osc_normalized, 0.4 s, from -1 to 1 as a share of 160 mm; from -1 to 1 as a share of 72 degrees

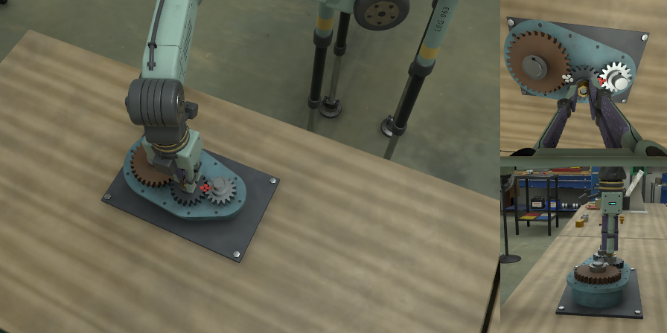R 722 -220 120, 1 0 -100, -5 100 0, 19. Camera 1023 90 939, -40 -22 -89, -39 92 -6

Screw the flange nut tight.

[-0.001, 0.003, -0.001, 0.000, 0.002, -0.698, 0.82]
